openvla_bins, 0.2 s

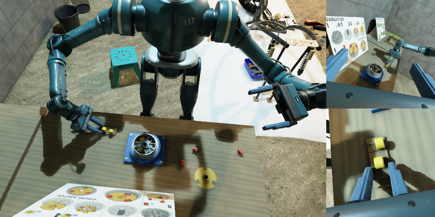R -289 90 931, 59 50 64, -9 82 -57, 28. L 297 1 629, -98 19 -7, -20 -90 38, 110. Base. Camera 1703, 2 -56 -83

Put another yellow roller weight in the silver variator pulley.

128 128 128 128 128 128 26 128 128 128 128 128 128 255 128 128 128
